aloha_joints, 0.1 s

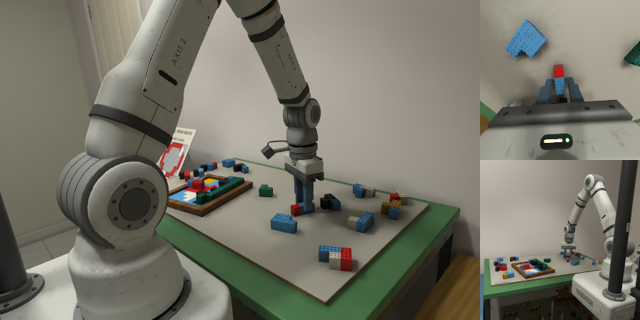R joints -4 29 120 0 32 28, 511 29 37, 0 0 -100, 42 91 0, 31. Torso joints 553. Base. Camera -61 -403 363, 63 73 -27, 74 -67 -8
[-0.063, 0.498, 2.087, 0.008, 0.555, 0.486, 0.28, 0.553, 0.000, 0.000, 0.000]

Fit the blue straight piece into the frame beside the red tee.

[-0.063, 0.499, 2.089, 0.008, 0.554, 0.486, 0.10, 0.553, 0.000, 0.000, 0.000]
